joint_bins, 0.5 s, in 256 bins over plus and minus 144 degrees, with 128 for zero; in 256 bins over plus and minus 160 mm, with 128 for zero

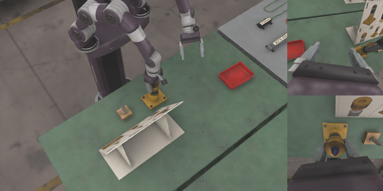R joints -19 31 25 92 0 32 -168, 446 -54 131, 0 0 -100, 12 -99 0, 58. L joints 16 1 49 104 108 37 32, 492 180 228, 65 -41 -64, -54 -84 -1, 94. Torso joints 805. Base. Camera 1102 -610 1379, -44 32 -84, 65 76 -5

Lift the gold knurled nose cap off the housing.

128 128 128 128 128 128 129 197 128 128 128 128 128 128 128 255 128 128 128 128
